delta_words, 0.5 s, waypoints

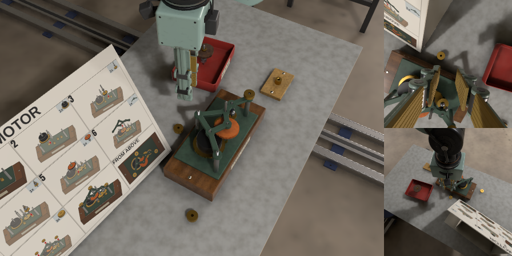R -9 679 606, 1 100 1, 23 -1 97, 33. Camera 834, 0 81 58, 100 0 0

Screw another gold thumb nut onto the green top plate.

R left 23 down 94 near 18 ccw 4
